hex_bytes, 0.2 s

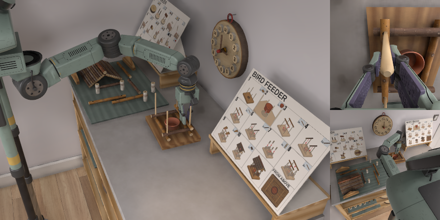R 94 910 1251, 0 100 0, -94 0 -35, 14. Base. Camera 982, 0 57 82, 100 -1 0

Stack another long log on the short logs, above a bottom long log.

8008007FC8077F77FFC1B800800800
